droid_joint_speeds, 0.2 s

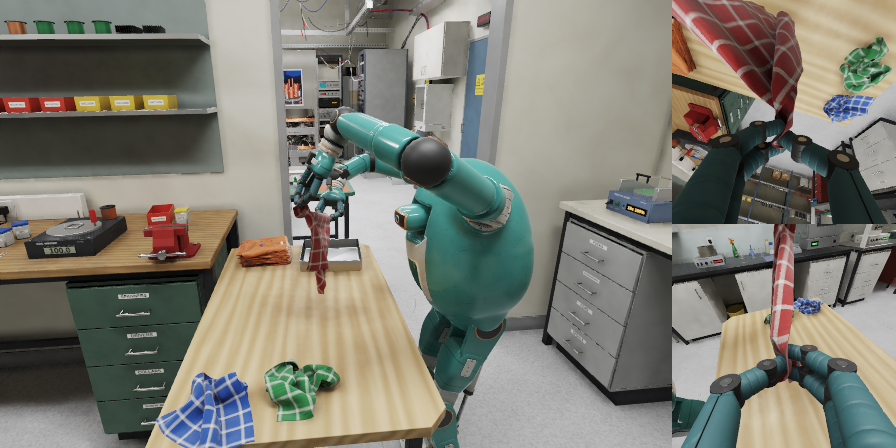R joints 61 83 -51 128 118 -28 61, 406 -86 274, 25 86 -46, 96 -29 -3, 0, tips 0 -2 140, 12 6 144, -12 3 143. L joints 117 66 -73 109 -86 85 172, 489 135 401, 49 -7 -87, -17 97 -17, 0, tips 0 3 141, 12 -7 145, -12 -4 144. Torso joints 482. Base. Camera 495 1114 668, -9 -94 -32, -99 10 -2

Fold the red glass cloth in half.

[0.34, 0.27, -0.17, 0.28, -0.38, -0.08, 0.71, 1.00, 0.000, 0.000, 0.000, 0.000, 0.000, 0.000, 0.000, 0.000, 0.000, 0.27, 0.23, -0.73, 0.02, 0.39, -0.63, 0.02, 1.00, 0.000, 0.000, 0.000, 0.000, 0.000, 0.000, 0.000, 0.000, 0.000, -0.001, 0.000, 0.000, 0.00]
